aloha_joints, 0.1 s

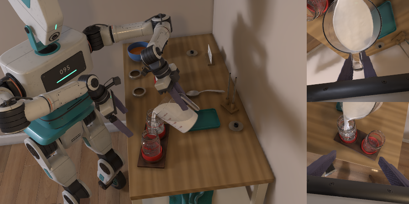R joints 113 17 -103 117 -93 58 -128, 385 68 179, 26 34 -91, 79 -61 0, 128. L joints 97 47 -84 108 -111 94 79, 550 249 226, 46 18 -87, -35 94 1, 22. Torso joints 349. Base. Camera 1151 -548 1163, -52 53 -67, 76 64 -8
[1.696, 0.823, -1.473, 1.889, -1.945, 1.645, 1.376, 0.17, 1.970, 0.288, -1.798, 2.050, -1.625, 1.009, -2.229, 1.00, 0.349, 0.000, 0.000, 0.000]

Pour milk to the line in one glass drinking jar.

[1.699, 0.832, -1.472, 1.913, -1.959, 1.646, 1.391, 0.00, 1.971, 0.288, -1.798, 2.052, -1.626, 1.010, -2.227, 1.00, 0.349, 0.000, 0.000, 0.000]
